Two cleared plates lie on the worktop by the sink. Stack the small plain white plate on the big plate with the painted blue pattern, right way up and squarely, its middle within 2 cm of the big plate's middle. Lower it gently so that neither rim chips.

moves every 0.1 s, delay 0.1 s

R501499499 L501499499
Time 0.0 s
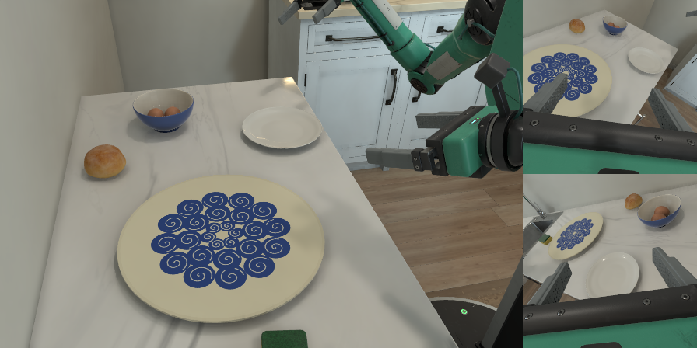C537 R524597540438534430435527571110e623643564 L547588390438539568573497568110e609635296

R502501499499500499500
R503504499499501496500
R504509498497503492500
R505515497495504488500
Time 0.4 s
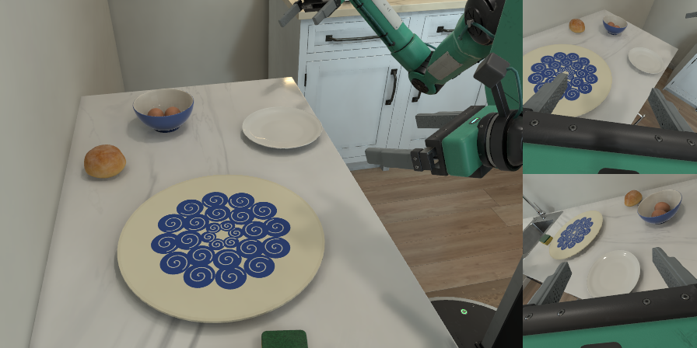C537 R524599540438536430438533571110e624643564 L547588390438539568573497568110e609635296

R505520497494505485500
R506521497494506484460
R506521497494506484460
R507521497493505484460
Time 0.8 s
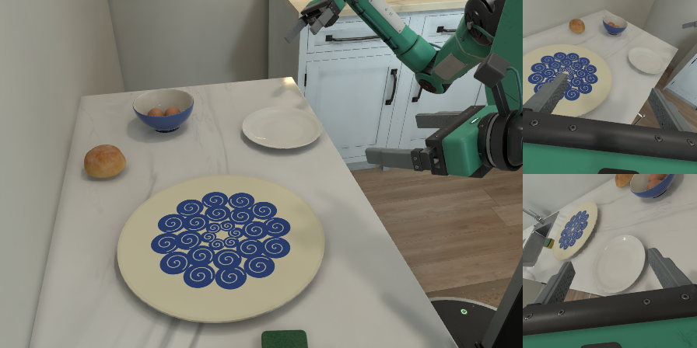C537 R526609539442543431454553572078e630643564 L547588389438539568573497568110e609635296

R507522497493505483460
R506522497494506483466
R506521498494506484500
R506521497493506484500
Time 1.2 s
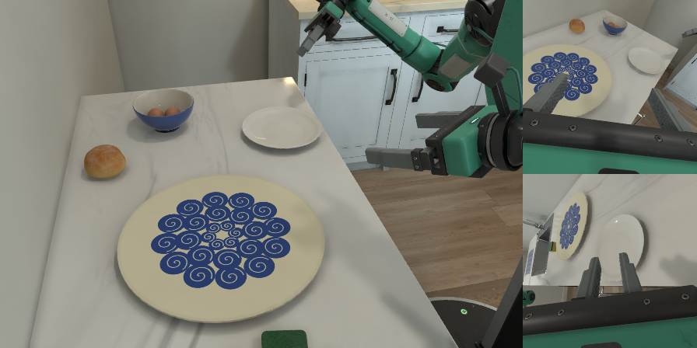C537 R528619538448550431476569568026e634642565 L547588389438539568573497568110e609635296

R506521497493506483500
R505521497494506483500
R505521497494505484500
R504521497494505484500
